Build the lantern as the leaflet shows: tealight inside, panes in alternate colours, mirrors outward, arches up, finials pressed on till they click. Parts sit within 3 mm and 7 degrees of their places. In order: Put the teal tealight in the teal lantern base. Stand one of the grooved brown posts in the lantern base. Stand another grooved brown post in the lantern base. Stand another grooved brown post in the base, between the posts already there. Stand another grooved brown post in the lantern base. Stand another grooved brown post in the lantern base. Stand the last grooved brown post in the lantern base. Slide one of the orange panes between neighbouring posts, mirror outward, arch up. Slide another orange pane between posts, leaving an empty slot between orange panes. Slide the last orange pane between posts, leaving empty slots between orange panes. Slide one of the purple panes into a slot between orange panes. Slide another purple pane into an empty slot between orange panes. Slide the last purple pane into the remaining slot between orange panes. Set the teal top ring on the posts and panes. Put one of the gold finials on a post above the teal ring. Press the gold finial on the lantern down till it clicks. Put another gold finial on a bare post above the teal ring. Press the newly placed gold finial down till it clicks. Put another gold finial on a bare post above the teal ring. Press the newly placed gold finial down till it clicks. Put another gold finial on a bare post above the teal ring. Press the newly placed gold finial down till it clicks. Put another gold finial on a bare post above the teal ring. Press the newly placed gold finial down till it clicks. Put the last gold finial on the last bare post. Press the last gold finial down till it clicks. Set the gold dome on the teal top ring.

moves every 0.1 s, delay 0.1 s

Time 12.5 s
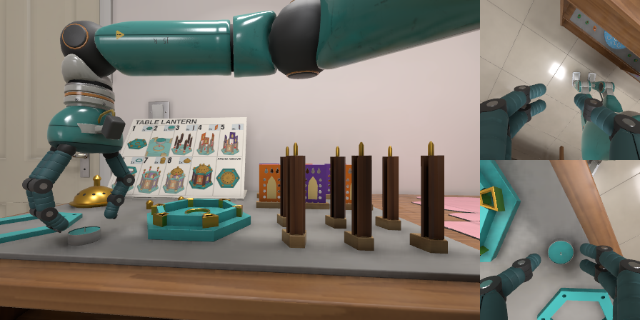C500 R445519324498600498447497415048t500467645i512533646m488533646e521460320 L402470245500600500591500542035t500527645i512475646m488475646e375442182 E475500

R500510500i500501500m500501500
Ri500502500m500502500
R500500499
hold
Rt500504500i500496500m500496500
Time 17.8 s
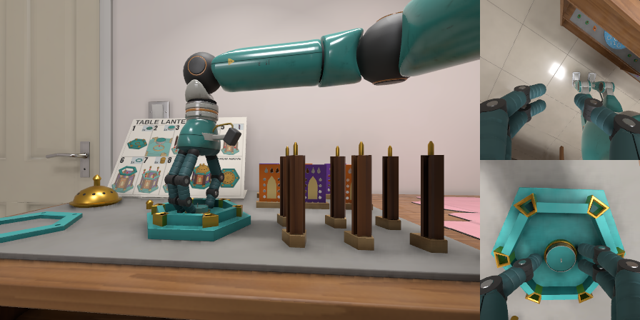C500 R481517345497600498448496415045t500468645i512530647m488531647e555458327 L402470245500600500591500542035t500527645i512475646m488475646e375442182 E475500

R500491500
R500481500
R504473501501491501500
R508470502501481500500
R511476504501473500500
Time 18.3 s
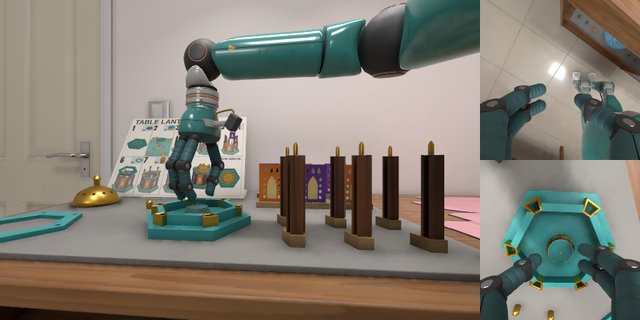C500 R482508345496600498456497410045t500468645i512531647m488531647e556454326 L402470245500600500591500542035t500527645i512475646m488475646e375442182 E475500

R512485505502468500500
R514491505502467500500
R514492504502466500500
R514492504501466500500
R514492504501466499500
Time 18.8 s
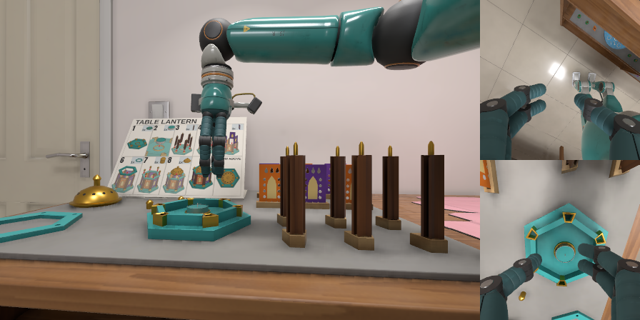C500 R489501347497600500516500401045t500468645i512531647m488531647e562453326 L402470245500600500591500542035t500527645i512475646m488475646e375442182 E475500

R513493504502466499500
R513492504502465500500
R514492503501465500500
R514492501501466499500e511495498
R513493500502466499500
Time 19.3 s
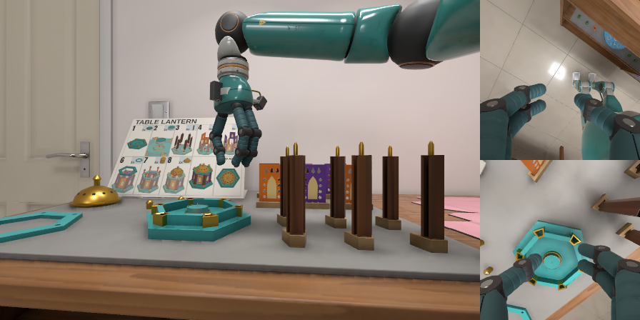C500 R497496349497600500573502431045t500468645i512531647m488531647e568452325 L402470245500600500591500542035t500527645i512475646m488475646e375442182 E475500

R513492500502466499500
R513492500501466499500
R513493499501466499500
R513493497501465499500
R513492496501465499500
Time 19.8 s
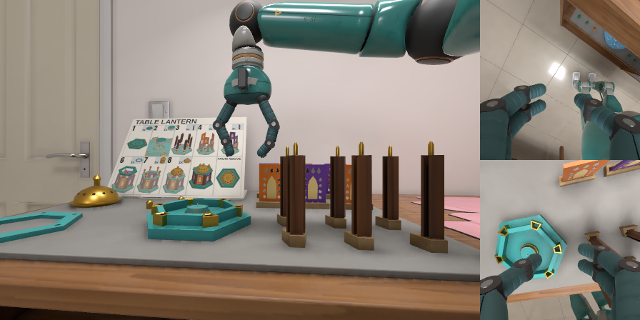C500 R504492349499600502599502490045t500468645i512531647m488531647e574452324 L402470245500600500591500542035t500527645i512475646m488475646e375442182 E475500

R512492496501466499500
R513492495501466498500
R513492494501466498500
R512493494501466498500e512497495
R512493493501466499500e511495495
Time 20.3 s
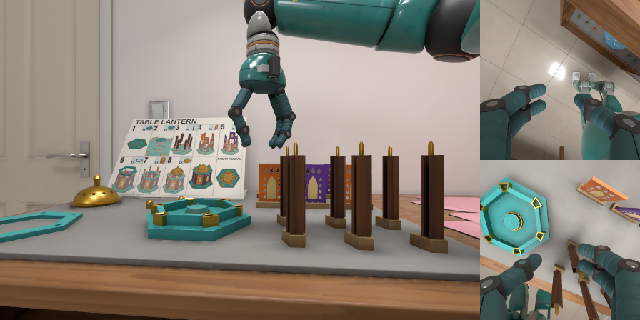C500 R511488346500600503585499552045t500468645i512531647m488531647e580451322 L402470245500600500591500542035t500527645i512475646m488475646e375442182 E475500

R512492493501466499500
R512492493501466498500
R513494493501466497500
R513493493501467498500
R511496493500469498500e511494493
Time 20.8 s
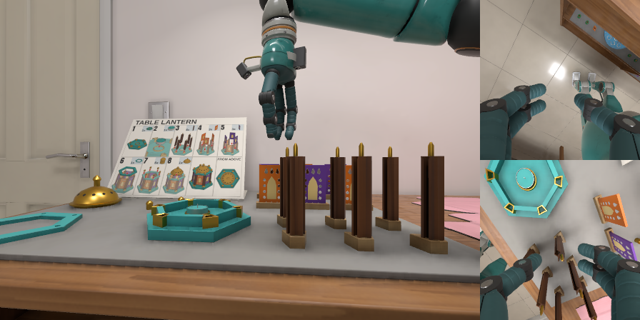C500 R518484342500600505536495593045t500468645i512531647m488531647e586451319 L402471245500600500591500542035t500527645i512475646m488475646e375442182 E475500

R508506496500479498500e511494493
R503515498500490499500
R501512500
R500505500
hold
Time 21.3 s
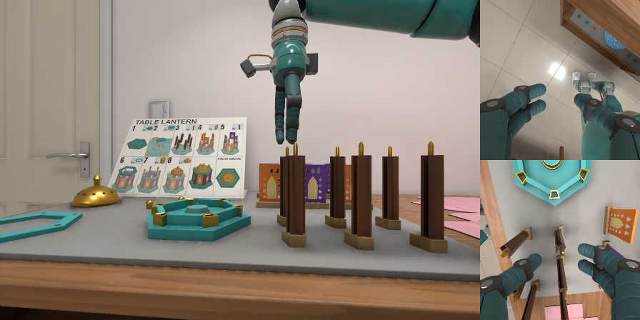C500 R521488341501600506510494599045t500468645i512531647m488531647e589450317 L402470245500600500591500542035t500527645i512475646m488475646e375442182 E475500

hold
R499507501499500500500t500503500i500497500m500497500
R498516501t500512500i500489500m500488500
R499522501t500503500i500498500m500498500
R500524501t500506499i500495499m500495499
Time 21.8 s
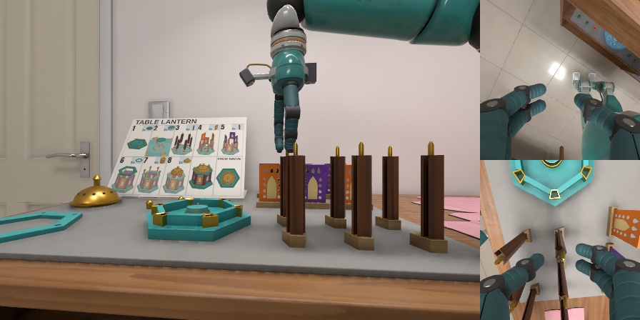C500 R520494341501600505510495599032t500475645i512524647m488524647e589452318 L402470245500600500591500542035t500527645i512475646m488475646e375442182 E475500

R500522500500500500500t500505500i500495500m500495500
R500517500t500505500i500495500m500495500
R500509500m500496500
Rt500502500
R500500500t500505499i500496499m500496499
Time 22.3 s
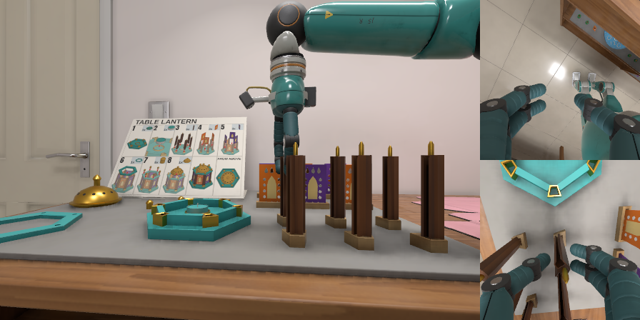C500 R520501341501600505511495599024t500479645i512520646m488520646e590455318 L402470245500600500591500542035t500527645i512475646m488475646e375442182 E475500

Rt500501500i500499500m500499500
Rt500502500i500498500m500497500
Rt500503501i500496501m500496501
hold
Rt500504500i500495500m500495500
Rt500505500i500494500m500494500
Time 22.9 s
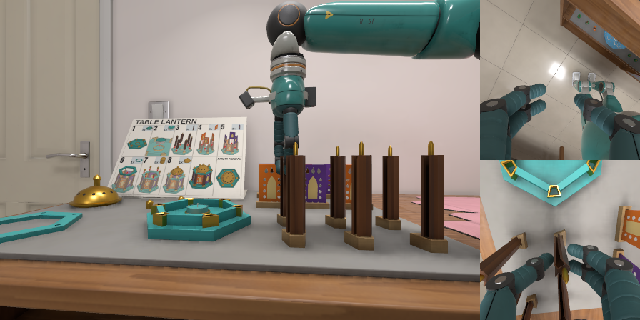C500 R520501341501600505511495599014t500484646i512516647m488515647e590455318 L402470245500600500591500542035t500527645i512475646m488475646e375442182 E475500

Rt500505500i500494500m500494500
Rt500505500i500495500m500495500
Rt500501500i500494500m500499500
Rt500508496i500494497m500493497
Rt500518490i500486493m500485493
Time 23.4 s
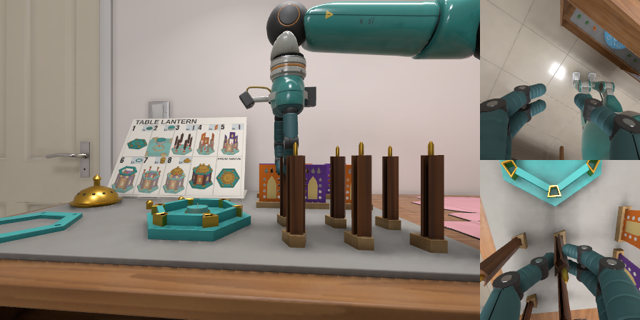C500 R520501341501600505511495599006t500488646i512510648m488511647e590455318 L402470245500600500591500542035t500527645i512475646m488475646e375442182 E475500

Rt500528483i500480488m500478488
Rt500528483i500479489m500478488
R500499500t500527484
R500492500
R499483500499499500500
